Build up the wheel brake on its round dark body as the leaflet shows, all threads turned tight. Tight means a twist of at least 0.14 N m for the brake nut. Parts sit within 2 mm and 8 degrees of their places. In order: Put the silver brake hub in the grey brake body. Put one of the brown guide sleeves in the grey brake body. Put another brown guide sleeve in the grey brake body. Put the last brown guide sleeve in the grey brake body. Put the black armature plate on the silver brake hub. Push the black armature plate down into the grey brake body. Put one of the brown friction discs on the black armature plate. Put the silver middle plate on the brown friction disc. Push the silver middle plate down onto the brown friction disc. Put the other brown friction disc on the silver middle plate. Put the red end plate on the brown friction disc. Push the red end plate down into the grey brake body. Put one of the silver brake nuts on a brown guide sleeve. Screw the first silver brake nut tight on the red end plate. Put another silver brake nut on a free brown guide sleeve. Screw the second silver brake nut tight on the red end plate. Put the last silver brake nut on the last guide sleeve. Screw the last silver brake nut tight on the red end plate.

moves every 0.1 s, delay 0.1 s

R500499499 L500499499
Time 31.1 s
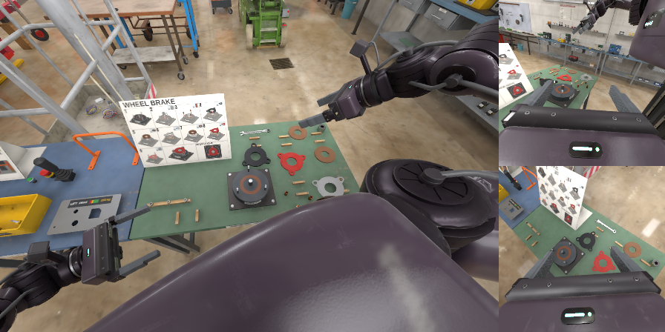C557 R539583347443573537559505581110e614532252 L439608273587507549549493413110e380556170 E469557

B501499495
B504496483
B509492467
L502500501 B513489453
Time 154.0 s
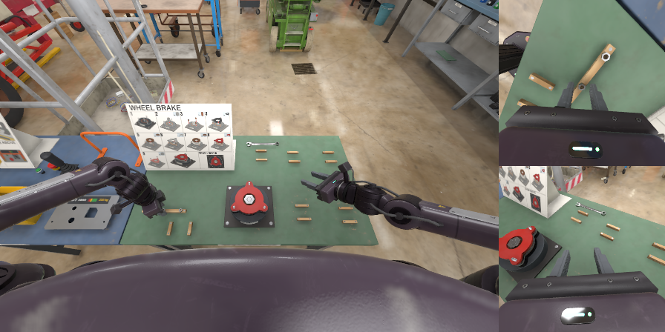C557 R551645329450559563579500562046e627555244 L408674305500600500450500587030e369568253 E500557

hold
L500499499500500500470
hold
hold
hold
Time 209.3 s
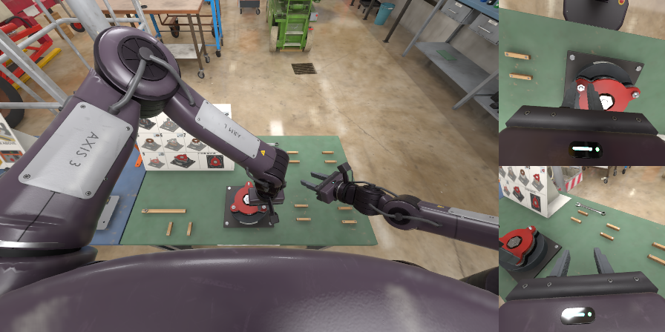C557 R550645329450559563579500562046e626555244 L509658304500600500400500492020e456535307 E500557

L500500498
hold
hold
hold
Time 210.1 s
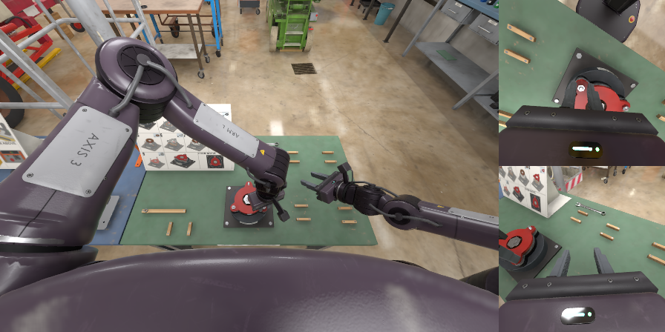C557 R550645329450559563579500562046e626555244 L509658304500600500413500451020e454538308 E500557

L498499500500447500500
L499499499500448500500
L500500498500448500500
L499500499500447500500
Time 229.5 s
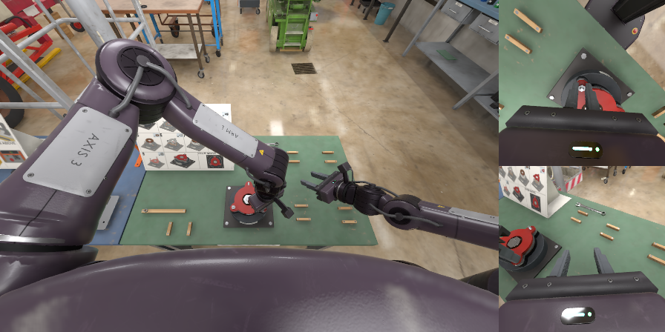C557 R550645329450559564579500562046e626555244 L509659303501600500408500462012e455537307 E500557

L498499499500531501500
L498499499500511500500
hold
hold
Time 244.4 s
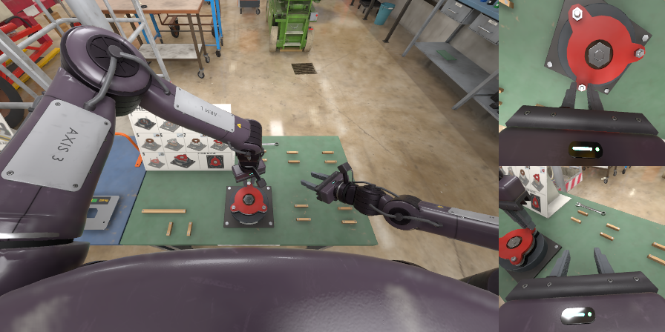C557 R550645329450559563579500562046e626555244 L495658328500600500411500455020e444536309 E500557

L499499499500448500500
L499499499500447500500
L499499499500447500500
L499500498501448500500
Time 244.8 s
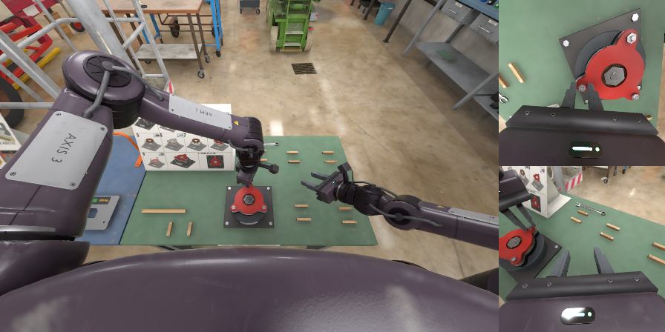C557 R550645328450559563579500562046e627555244 L495658328500600500471500404020e438544310 E500557

L498500498501448500500
L499500499500447500500
L499499500500447500500e497515500
L499499499500448500500
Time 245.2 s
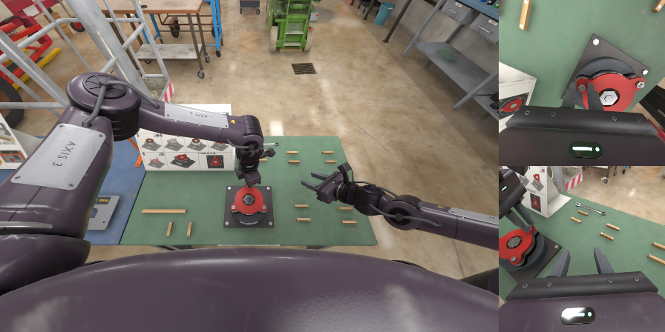C557 R550645328450559563579500562046e626555244 L495658328500600500548500413020e433552310 E500557

L499499499500448500500
L499500498500448500500
L499500498500448500500
L499499499500447500500
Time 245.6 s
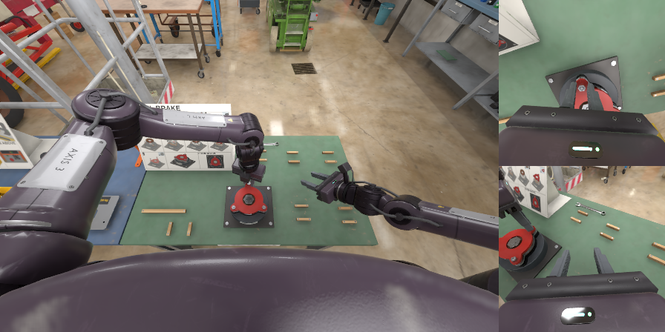C557 R550645328450559563579500562046e627555244 L495658328500600500599500483020e430560309 E500557

L499499499500447500500e498511498
L499500499500448500500e502504500
L499500499500448501500e503502500
L499499499500448501500e505498501
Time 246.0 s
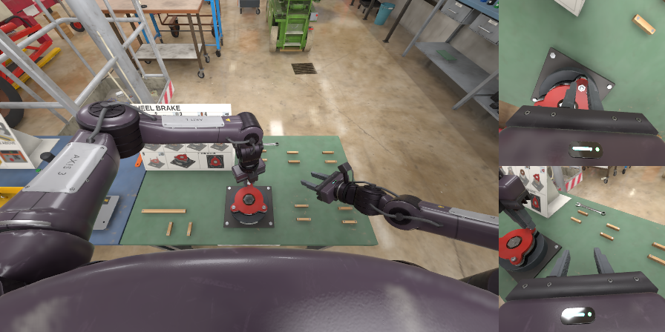C557 R550645328450559563579500562046e627555244 L495658328500600500586500551020e429562308 E500557

L499499498500447500500
L499499498501447500500e501500500
L499500498500448500500e501499500
L500499500500448500500e504497501
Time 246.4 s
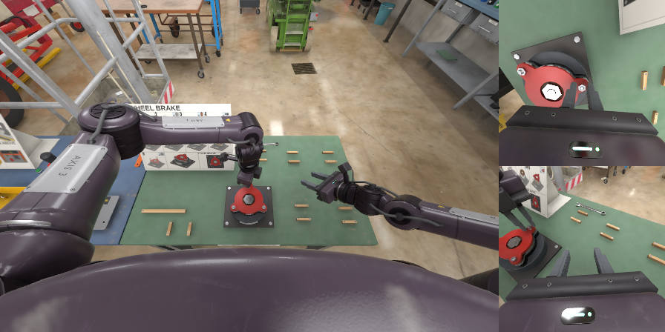C557 R550645328450559563579500562046e626555244 L495658328500600500523500597020e429563308 E500557

L499500499500447500500
L499499499500447500500e501500500
L498500498500451500480
L499499499501469500500e501501500
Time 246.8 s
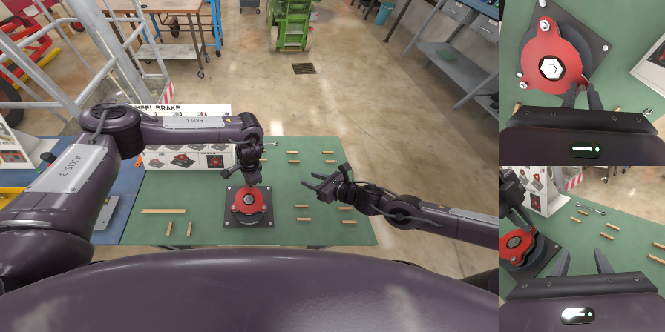C557 R550645328450559563579500562046e627555244 L495658329500600500439500579020e429563308 E500557

L499500499500487500500
hold
hold
hold
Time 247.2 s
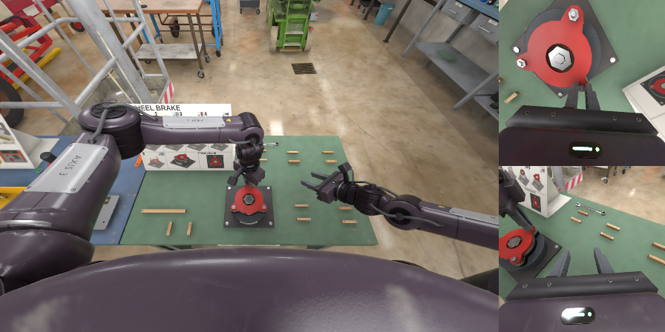C557 R550645329450559563579500562046e627555244 L495658328500600500424500565012e429563308 E500557

hold
L499498500500522500500
L499498500500544499500
L500499499501552499500
L500499499501553500500e508483503
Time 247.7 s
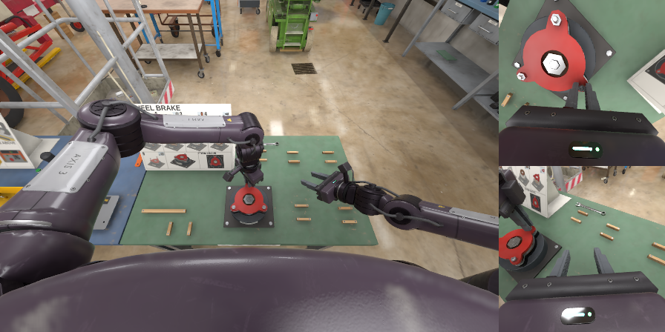C557 R550645329450559563579500562046e627555244 L495658328500600499449501586012e430561309 E500557

L500498499500553500500
L500498499500553500500
L500498499500553500500
L500498499500553499500e508484502
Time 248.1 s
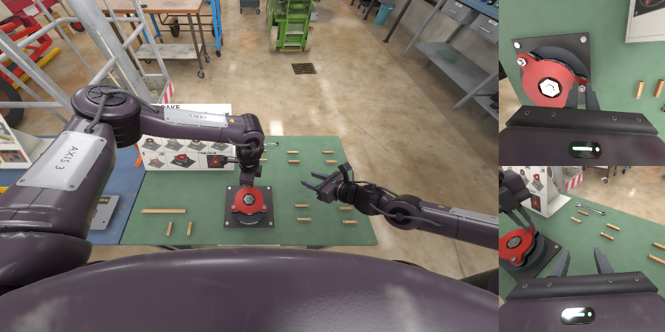C557 R550645329450559563579500562046e627555243 L495658328500600500526501597012e432555310 E500557

L500498499500553499500
L499499499501553500500
L499499499501552500500e511483500
L499499499500552500500
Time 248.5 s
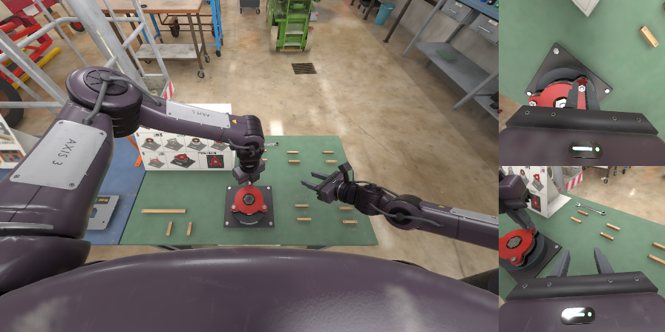C557 R550645328450559563579500562046e627555243 L495658328500600500588500548012e436548310 E500557

L499499499500552500500
L499499499500552499500
L499499499500552499500e507491499
L499498499500553500500e506496499
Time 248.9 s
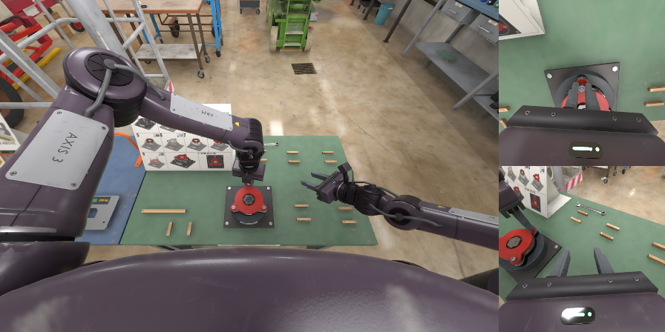C557 R550645329450559564579500562046e627555244 L495658328500600500596500471012e440541310 E500557

L499498499500553500500e506496499
L499498499500552500500e502500500
L499499499500552500500e501501500
L499499499500552500500e502500500
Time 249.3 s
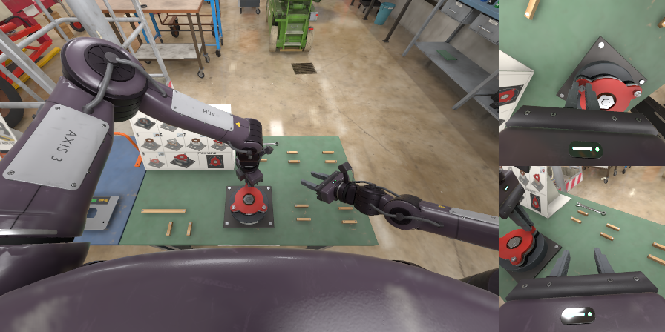C557 R550645328450559564579500562046e626555243 L495658328500600500545500411012e441539309 E500557

L499499499500553500500e502500500
L499499499500553500500e498503501
L499499499500553500500e499504501
L499499499500552500500
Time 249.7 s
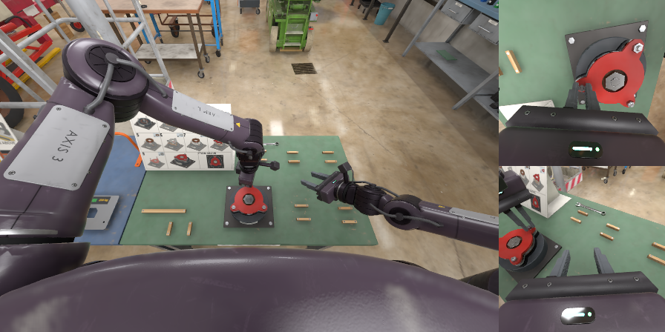C557 R550645329450559563579500562046e626555244 L495658328500600500467500406012e441540309 E500557

L499499499500552500500e509491498
L499499499500549500510
L499498499500532500508
L499498500500513500500
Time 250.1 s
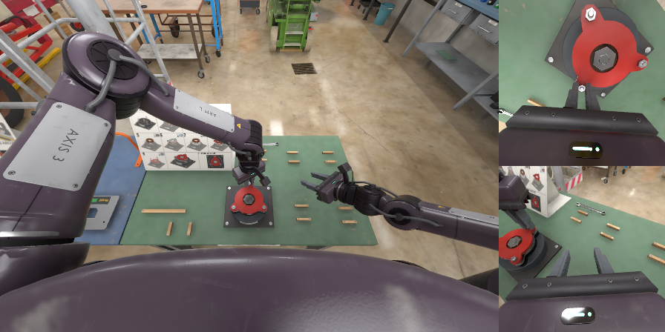C557 R550645328450559563579500562046e627555244 L495658328500600500410500456012e444536309 E500557

L499498500500503500500
hold
hold
L499500498
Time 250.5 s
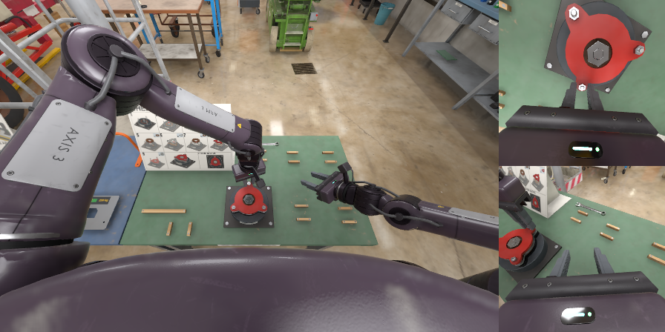C557 R550645329450559563579500562046e626555244 L495658329500600500406500467020e445535308 E500557

hold
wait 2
L499499499500478500500
L499499499500456500500
L498500499500448500500
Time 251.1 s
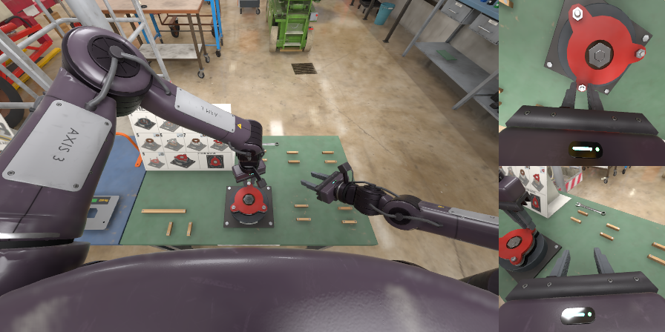C557 R550645329450559563579500562046e626555244 L495658328500600500411500454020e444536309 E500557

L498500499500448500500
L499499499500448500500
L499499499501447500500
L499500499501447500500
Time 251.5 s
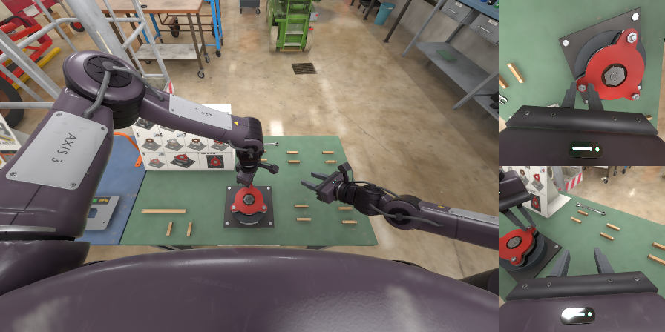C557 R550645328450559563579500562046e627555244 L495658328500600499470499405020e438544310 E500557

L499500498500448500500
L499499498500448500500
L499499499500447500500
L499500499500447500500e496514499
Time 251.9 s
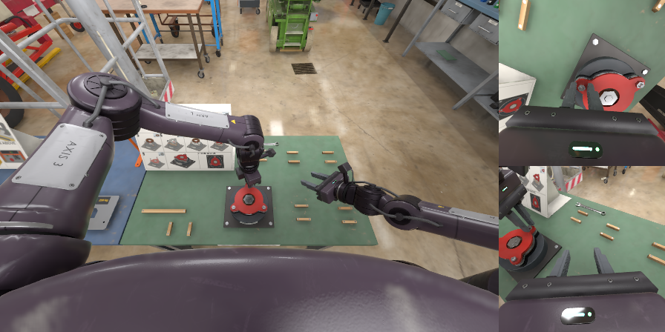C557 R550645328450559563579500562046e626555244 L495658328500600500548500412020e433552310 E500557

L499500499501448500500
L499499499501448500500
L499499499500448500500
L499499499500448500500
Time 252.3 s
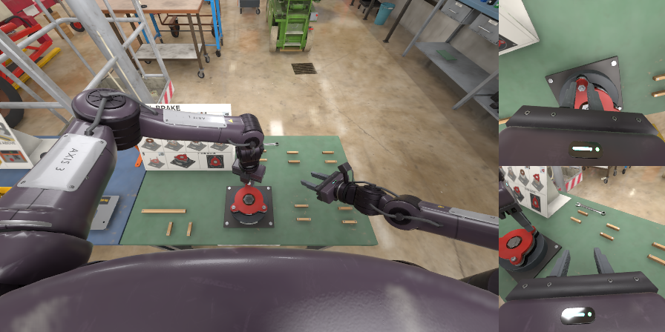C557 R550645328450559563579500562046e627555244 L495658328500600500596500474020e431558309 E500557

L499500499500447500500
L499500499500447500500e501507499
L499499499500448500500e501500500
L500499499501448500500e503497501
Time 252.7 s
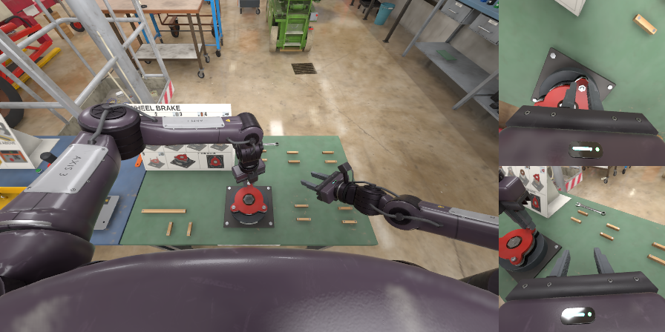C557 R550645328450559563579500562046e627555244 L495658328500600500586500551020e429563308 E500557

L500499498500448500500e502501500
L499499498500447500500e504498501
L498500499500447500500
L499499499500448500500e501500500
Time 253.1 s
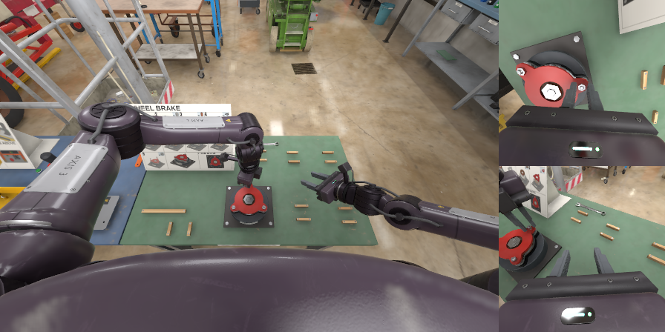C557 R550645329450559564579500562046e627555244 L495658328500600500523500597020e429563308 E500557

L499500499500448500500e502500500
L500499499500448500500e504498501
L499500498500451500480
L499499499500468500500e499503499
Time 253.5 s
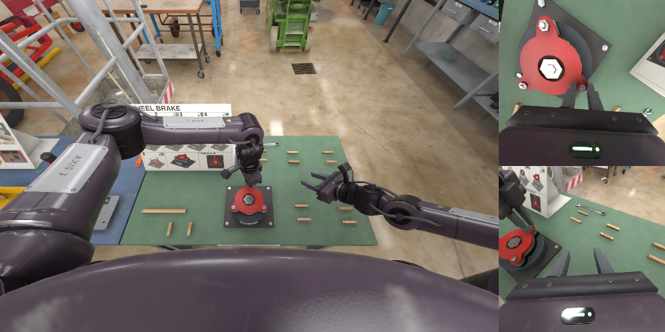C557 R550645328450559563579500562046e627555244 L495658328500600500439500579020e429563308 E500557

L498499499500486500500
hold
hold
hold
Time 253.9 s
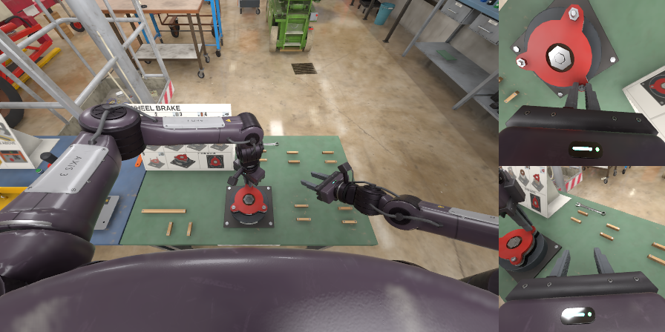C557 R550645329450559563579500562046e627555244 L495658328500600500424500565012e429564308 E500557

hold
hold
L499499499500522500500
L499499499500545500500
L499499499500552500500e506485503
